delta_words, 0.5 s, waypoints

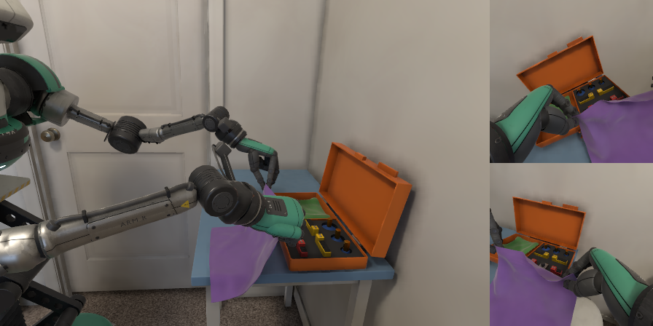R 79 296 469, 11 85 51, 98 -17 8, 0, tips 16 37 125, 24 49 125, 8 49 127, -10 43 56, -22 42 51. L 69 277 668, 20 95 -23, -98 18 -11, 0, tips 14 -36 125, 23 -47 125, 7 -48 126, -10 -43 56, -22 -42 51. Base. Camera 1175, 1 31 95, 100 -3 0

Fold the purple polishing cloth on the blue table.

R left 10 down 16 near 2 tipaway 2 tipright 3 open 1t500514495i498495498m498493496r500500500l500500500 L left 13 down 17 cw 1 tipright 3t502486495i499504498m499506497r500500500l501501501 B499500500
